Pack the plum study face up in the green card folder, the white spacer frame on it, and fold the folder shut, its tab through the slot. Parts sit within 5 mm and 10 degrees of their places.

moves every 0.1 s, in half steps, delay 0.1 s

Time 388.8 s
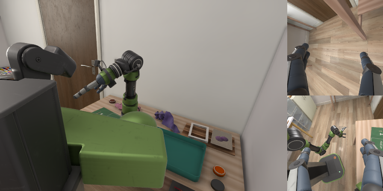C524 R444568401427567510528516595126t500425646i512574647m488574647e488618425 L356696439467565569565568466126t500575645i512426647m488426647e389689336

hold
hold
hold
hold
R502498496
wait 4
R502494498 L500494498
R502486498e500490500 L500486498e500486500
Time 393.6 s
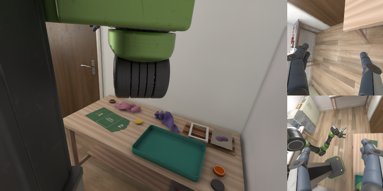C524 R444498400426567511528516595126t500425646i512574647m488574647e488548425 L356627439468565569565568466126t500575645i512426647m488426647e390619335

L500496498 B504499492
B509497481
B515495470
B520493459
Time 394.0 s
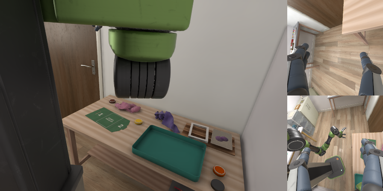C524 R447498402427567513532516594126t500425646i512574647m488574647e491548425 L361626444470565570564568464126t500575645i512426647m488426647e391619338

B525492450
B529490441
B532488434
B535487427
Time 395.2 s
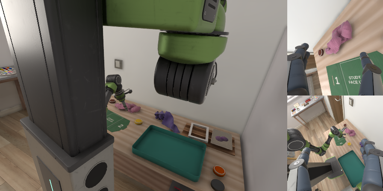C524 R523498422448567553580516558126t500425646i512574647m488574647e570548416 L477626506516565574531568434126t500575645i512426647m488426647e437619401

B531489435
B528490443
B523492452
R496498498 B519494461
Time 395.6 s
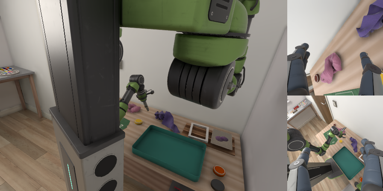C524 R548498417459567562590516541126t500425646i512574647m488574647e596548401 L519626509530565570517568429126t500575645i512426647m488426647e463619415

B514496471
B509497482
hold
hold
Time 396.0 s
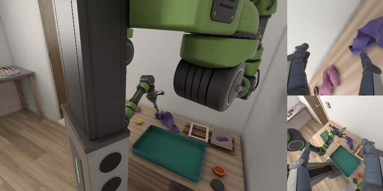C524 R556498415463567564592516536126t500425646i512574647m488574647e602548396 L532626508534565568513568428126t500575645i512426647m488426647e470619418

hold
hold
hold
hold
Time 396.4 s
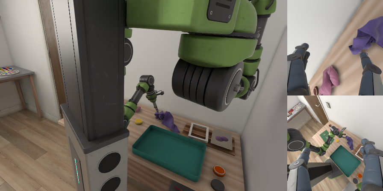C524 R555498415463567564592516536126t500425646i512574647m488574647e602548396 L531626508534565568513568428126t500575645i512426647m488426647e470619418

hold
hold
hold
hold
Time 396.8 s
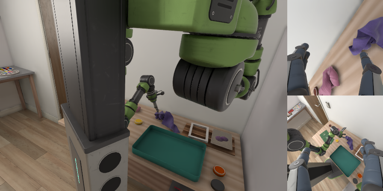C524 R555498415463567564592516536126t500425646i512574647m488574647e602548396 L532626508534565568513568428126t500575645i512426647m488426647e471619418

hold
R502500498500502500500
R512504493494512498500 L508498493498498500500
R523514490486524497500 L517498487496494500500
R535532485480534496500 L536498477492490499500
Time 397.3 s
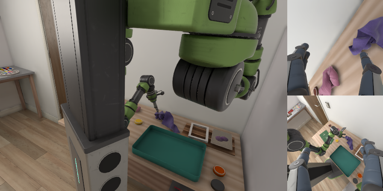C524 R556498415464567565592516535126t500425646i512574647m488574647e602548396 L532626508534565568513568428126t500575645i512426647m488426647e471619418

R543554485478540496500 L554498466488486499500
R547580482478542502500 L577498452482480497500
R547602482482542507500 L598498441476474498500
R545620485487540513500 L611500431474470498500
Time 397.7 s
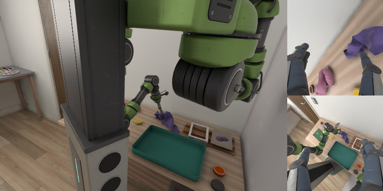C524 R563507413479576562598518511126t500425646i512574647m488574647e604555390 L541626503528570566521563425126t500575645i512426647m488426647e474619422

R541628485491536515500 L617502429472468496500
R537632485495534516500 L617504427472468496500
R531634486497532516500 L615504429472468496500
R529636488497528518500 L615504429472468496500
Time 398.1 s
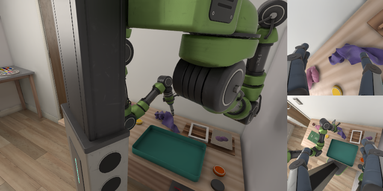C524 R570525412485577562596525492126t500425646i512574647m488574647e602572381 L557627493519578560533552421126t500575645i512426647m488426647e482618427

R527636488496524520500 L615506429472468496500
R525636490494522521500 L617508429470468496500
R523636490494522521500 L615510429470468496500
R521638492493524519500 L615510429470468496500
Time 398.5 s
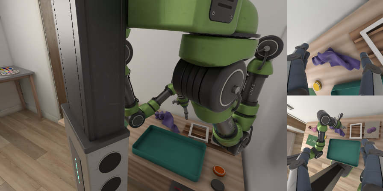C524 R575550410485577562590537476126t500425646i512574647m488574647e585600361 L578629481510587548550537422126t500575645i512426647m488426647e498614432

R521638492493524515500 L615512429472468496500
R519638493490526507500 L615514431472468496500
R518636493490526499500 L615514431472468496500
R516636493485526491500 L613516431472468496500
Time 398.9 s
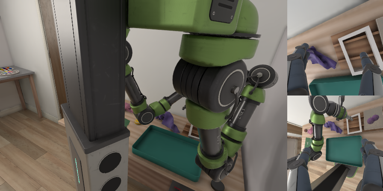C524 R579572409487578561583542463126t500425646i512574647m488574647e565614347 L597631469503594535564525428126t500575645i512426647m488426647e511608434

R514636493481524483500 L613516431472468496500
R512630493476522474500 L613518431472468496500
R510622495472518468500 L613520433471468494500
R510608497467514464500 L611522435471468494500
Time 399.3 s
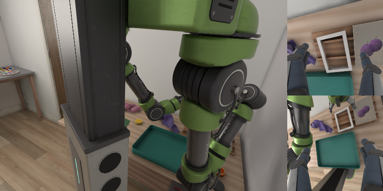C524 R582591408500584555580533450126t500425646i512574647m488574647e551618339 L613634459499598522575515436126t500575645i512426647m488426647e521603434

R508596497465510464500 L607522436473468494500
R510598497464504475500 L594520445478472496500
R510602497465498489500 L577516454482478495500
R512606497470498498500 L554512468486484497500
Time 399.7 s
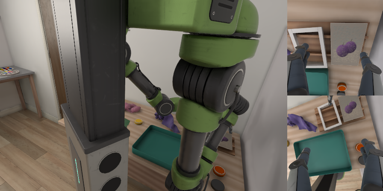C524 R584608408519590539580508441126t500425646i512574647m488574647e541619334 L631638449499600507586505449126t500575645i512426647m488426647e533594433

R510600497476500502500 L535508479
R508580497 L519504489494494498500
R504556498492504501500 L510500493
R502532498
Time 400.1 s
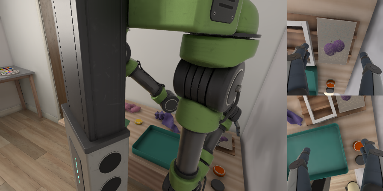C524 R587626407519595525581499441126t500425646i512574647m488574647e538619331 L639640444499600500589501455126t500575645i512426647m488426647e539588433

R500518500
R500508500
hold
hold
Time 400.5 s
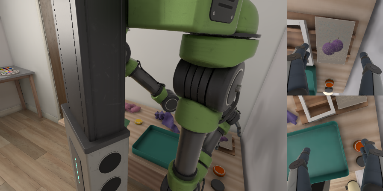C524 R587629407519595523580499440126t500425646i512574647m488574647e537619330 L639640444500600500590500456126t500575645i512426647m488426647e539588433

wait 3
R496498502 L496498500
L496496500
hold
L496496500
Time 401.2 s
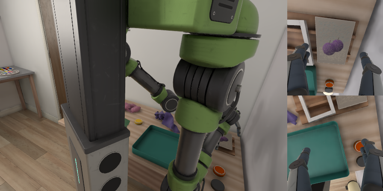C524 R587629407519595523580499440126t500425646i512574647m488574647e537619330 L639639444500600500590500456126t500575645i512426647m488426647e539588433

hold
hold
L496512498
L494528498500502500500
L490550499
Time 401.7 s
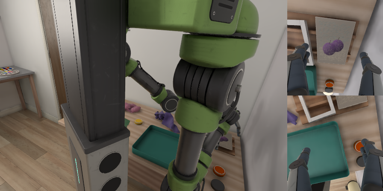C524 R587629407519595523580499440126t500425646i512574647m488574647e537619330 L639640444500600500590500456126t500575645i512426647m488426647e538588433

L490564499500504498500
L490566501
L494556500
L496538500
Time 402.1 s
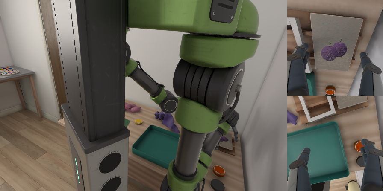C524 R587629407519595523580499440126t500425646i512574647m488574647e537619330 L637650444500600500589500454126t500575645i512426647m488426647e537589433

L498524500
L498514498
hold
hold
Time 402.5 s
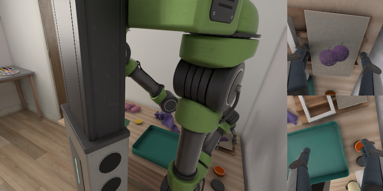C524 R587629407519595523580499440126t500425646i512574647m488574647e537619330 L637654444500600500589500454126t500575645i512426647m488426647e537589433

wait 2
L496500500t500495500i500505500m500505500
L494502502
Lt500495500i500505500m500505500
Lt500499500i500501500m500501500
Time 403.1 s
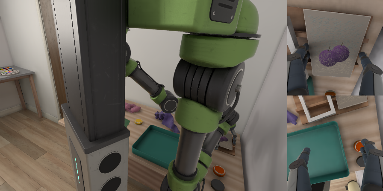C524 R587629407519595523580499440126t500425646i512574647m488574647e537619330 L637655444500600500589500454123t500571646i512431647m488431647e537590433

Lt500495501i500504501m500504501
L498496500t500499500i500501500m500501500
L498480498t500495501i500504501m500504501
L498462498t500493502i500506501m500506501
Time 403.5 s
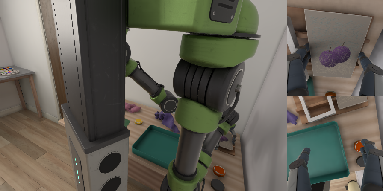C524 R587629407519595523580499440126t500425646i512574647m488574647e537619330 L637655444500600500589500454118t500568646i512433647m488433647e537590433

L494442500502502500500t500491502i500507501m500507501
L484430505
L459432519500506500500t500498500i500502500m500502500
L430442533500508502500t500502499i500498500m500498500
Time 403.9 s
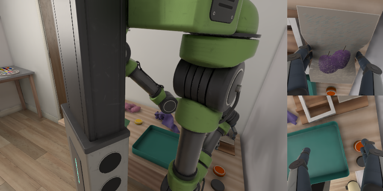C524 R587629407519595523580499440126t500425646i512574647m488574647e537619330 L636646444501600501588500453103t500560648i512439648m488439648e535592433

L403460549500512502500t500504499
L388472557500514502500t500504499i500497499m500496499
L378482561500514500500t500504499i500497499
R498500502 L374486564500516500500
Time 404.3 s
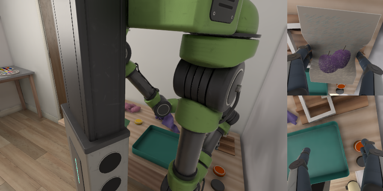C524 R587629407519595523580499440126t500425646i512574647m488574647e537619330 L624640450500600501586500449109t500563647i512437648m488437648e527598435

R503500514498498500500 L374488564500516502500m500498500
R508500531496496502500 L374488564498516502500t500501500i500499500
R518500559492492505500 L374488564498516502500t500501500i500499500m500499500
R526502582488490507500 L374490564500516502500
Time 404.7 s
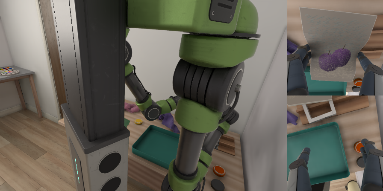C524 R587629409518596523580499441126t500425646i512574647m488574647e539619332 L605638460501600501581500441114t500566646i512435647m488434647e514606437

R534504602487488509500 L374490564500516502500
R536504612487488509500 L376490561500516502500
R537504618487488509500 L376488561500516502500t500499500
R537504618487488509500 L378488561500514500500i500501500m500501500
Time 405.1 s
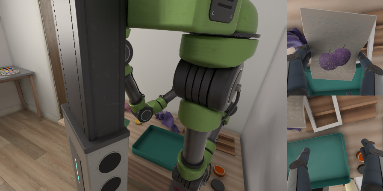C524 R592630423513598517584499445126t500425646i512574647m488574647e551617346 L585636470500600500576500434115t500567646i512434647m488434647e503611438

R539504617487488511500 L390488554500512500500
R539504617485486511500 L405490547502508498500
R539512613483482511500 L430492533t500501500
R534524602481480511500 L453496522502500498500i500499500m500499500
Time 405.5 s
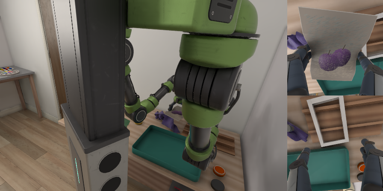C524 R598631442506599510587499451126t500425646i512574647m488574647e563609364 L567635480501600501571499429114t500566646i512435647m488435647e494613439

R524536574485482509500 L475496510502500498500
R513544543 L486498503
R503540518
R500530504 Lt500499500i500501500m500501500
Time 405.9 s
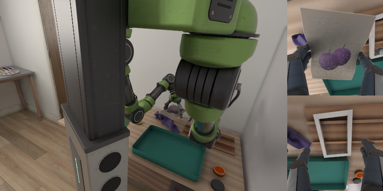C524 R603636456500600500592500460126t500425646i512574647m488574647e571599379 L561634483503600501570499429116t500567646i512434647m488434647e491614439

R500516500 Lt500498500i500502500m500502500
R500508498
R500504498
Li500499500m500499500
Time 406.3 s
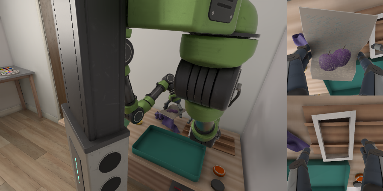C524 R603640457500600500592500461126t500425646i512574647m488574647e571598379 L561634483503600502570499429113t500566646i512435647m488435647e491614438

Lt500501500
hold
hold
Lt500501500
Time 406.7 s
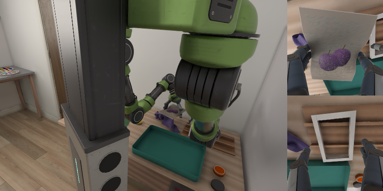C524 R603641457500600500592500461126t500425646i512574647m488574647e571598379 L561634483503600502570499429114t500566646i512434647m488434647e491614439

hold
Li500499500
R500498496 L500498498
hold
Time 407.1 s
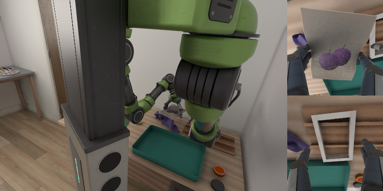C524 R603641457500600500592500461126t500425646i512574647m488574647e571598379 L561634483503600502570499429116t500567646i512434647m488434647e491614439

hold
Lt500499500i500501500
L500500498
hold
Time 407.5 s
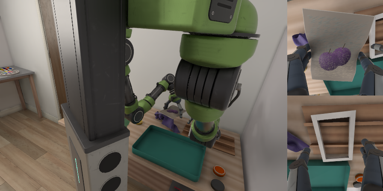C524 R603641457500600500592500461126t500425646i512574647m488574647e571599379 L561634483503600502570499429116t500567646i512433647m488434647e491614439

hold
R500516498
R502532498
R502550498 L500498498
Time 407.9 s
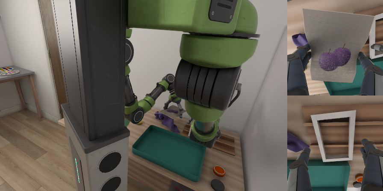C524 R603641457500600500592500461126t500425646i512574647m488574647e571599379 L561634483503600502570499429115t500567646i512434647m488434647e491614439

R502554498
R500546498 Lt500501500
R500534498
R500520498 Li500499500
